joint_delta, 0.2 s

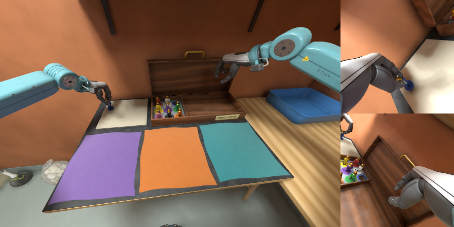R joints 102 56 -74 92 -95 52 -172, 644 -246 199, 26 15 -95, 83 48 30, 11, tips 15 28 124, 16 65 125, 7 44 74. L joints 99 50 -87 80 71 -51 26, 680 300 73, 9 -2 -100, -98 18 -9, 8, tips 15 -36 124, 21 -58 126, 4 -58 125. Torso joints 227. Base. Head -3 43. Camera 185 -4 426, 73 -4 -68, -5 -100 0

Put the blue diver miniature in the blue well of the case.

R500500500500500500500501t500500500i500500500m500500499 L519499511500512473492492t501493498i499506498m500501499 B500500500 E500499
